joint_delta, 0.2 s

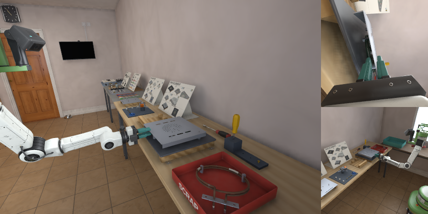R joints -80 27 81 90 -12 -5 76, 950 102 84, 100 -2 0, 0 0 100, 18. Torso joints 455. Base. Camera 687 -688 479, 39 88 -29, 91 -42 -5

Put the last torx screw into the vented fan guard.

R410496572576483458506500 B500500500
